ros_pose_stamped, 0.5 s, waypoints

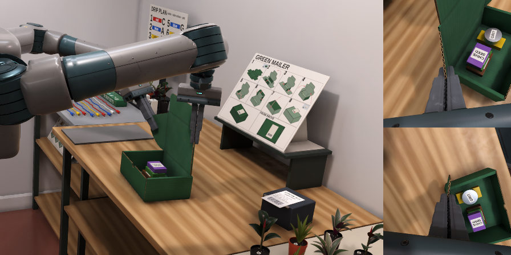R 658 -38 208, 1 0 -100, -83 56 -1, 2. L 663 244 158, 34 -52 -79, -84 -55 -1, 2. Base. Camera -157 -1354 721, 50 82 -29, 87 -49 11
right_pose: {position: {x: 0.6580, y: -0.0379, z: 0.2082}, orientation: {x: -0.467, y: 0.884, z: -0.001, w: 0.005}}
right_gripper: {position: 0.0019}
left_pose: {position: {x: 0.6632, y: 0.2439, z: 0.1584}, orientation: {x: 0.830, y: -0.451, z: 0.289, w: 0.153}}
left_gripper: {position: 0.0022}
base: {forward: 0.0000, left: 0.0000, turn_left: 0.000}

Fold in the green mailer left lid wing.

right_pose: {position: {x: 0.6499, y: -0.0305, z: 0.1933}, orientation: {x: -0.273, y: 0.962, z: 0.001, w: 0.000}}
right_gripper: {position: 0.0000}
left_pose: {position: {x: 0.6493, y: 0.2291, z: 0.1564}, orientation: {x: 0.905, y: -0.276, z: 0.311, w: 0.091}}
left_gripper: {position: 0.0001}
base: {forward: -0.0001, left: 0.0000, turn_left: 0.000}
